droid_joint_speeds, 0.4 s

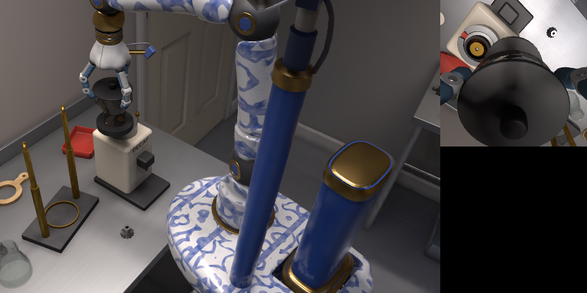R joints 16 5 34 101 -4 74 -94, 433 101 391, 1 -1 -100, -38 93 -1, 85, tips 0 -52 146, 44 26 146, -42 25 146. Torso joints 581. Base. Camera -325 655 1073, 44 -60 -67, -74 -67 11

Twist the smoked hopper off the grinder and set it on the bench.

[-0.32, -0.09, 0.20, 0.36, 0.03, -0.28, 0.97, 0.50, 0.000, 0.000, 0.000, 0.000, 0.000, 0.000, 0.000, 0.000, 0.000, 0.000, 0.000, 0.000, 0.000]
